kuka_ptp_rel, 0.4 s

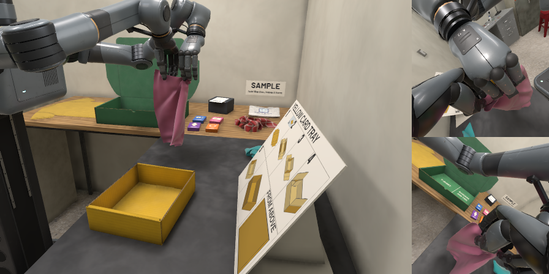R joints 87 36 -58 98 100 -67 -8, 508 130 301, -1 0 -100, 4 100 0, 0, tips 17 39 122, 24 56 124, 6 56 125, -13 52 121. L joints 63 48 -26 90 102 -96 -39, 587 129 302, 0 0 -100, 2 100 0, 0, tips 18 -40 122, 24 -54 125, 6 -53 123, -13 -50 121. Torso joints 633. Base. Camera 803 -809 444, -15 92 -35, 99 16 1

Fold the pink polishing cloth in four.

R: PTP_REL {A1 -2.20, A2 3.15, A3 0.84, A4 2.42, A5 0.49, A6 -0.33, A7 -1.41}
R: GRIP(0.0)
L: PTP_REL {A1 1.08, A2 -2.48, A3 -1.66, A4 -0.69, A5 -1.66, A6 1.37, A7 1.05}
